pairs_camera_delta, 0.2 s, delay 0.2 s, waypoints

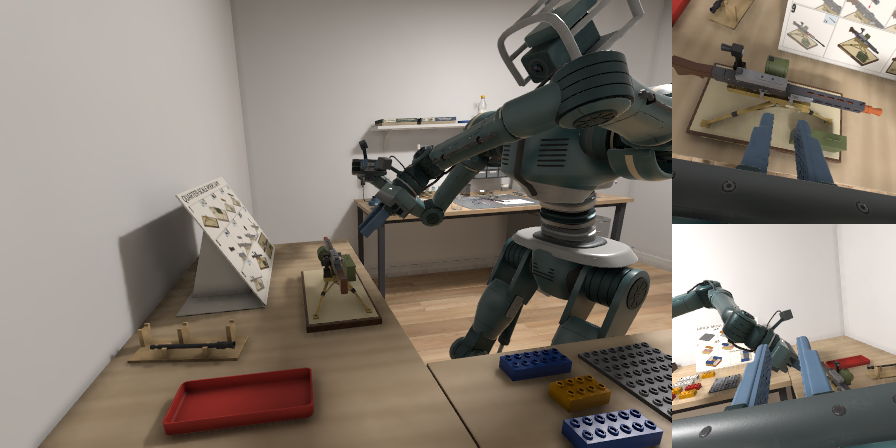R 106 -179 907, -2 5 -100, -100 -3 2, 26. L 68 13 713, -69 72 8, -15 -25 96, 22. Base. Camera 345, -4 -97 -24

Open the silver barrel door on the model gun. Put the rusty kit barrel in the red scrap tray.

R: position x=-3 y=+3 z=-9 rotation rx=+0.0 ry=+0.2 rz=+0.1 | L: position x=+0 y=+0 z=+0 rotation rx=+0.0 ry=+0.1 rz=+0.0
